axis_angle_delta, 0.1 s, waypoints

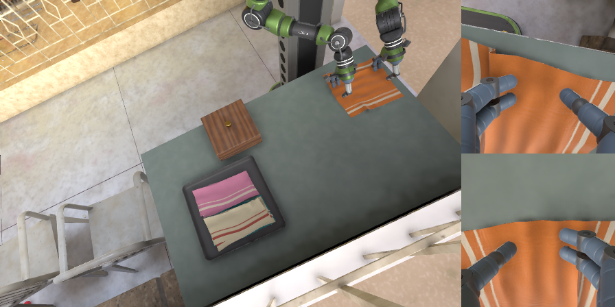R 341 -80 37, 0 0 -100, -100 5 0, 48, tips 0 -33 145, 12 32 147, -12 32 146. L 358 115 36, -1 0 -100, 100 9 -1, 49, tips 0 34 145, 12 -32 146, -12 -32 147. Base. Camera 884 -607 1081, -43 -2 -90, 39 90 -20

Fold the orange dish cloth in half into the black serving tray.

right position: -0.1 -0.1 -1.4; rotation: 0.27 -0.96 -0.09 0.8; gripper: 4.9; thumb: 0.0 0.0 0.0; index: 0.0 0.0 0.0; middle: 0.0 0.0 0.0
left position: 0.1 0.0 -1.3; rotation: 0.22 -0.97 -0.03 0.8; gripper: 4.9; thumb: 0.0 0.0 0.0; index: 0.0 0.0 0.0; middle: 0.0 0.0 0.0
base: 0.0 0.1 0.0
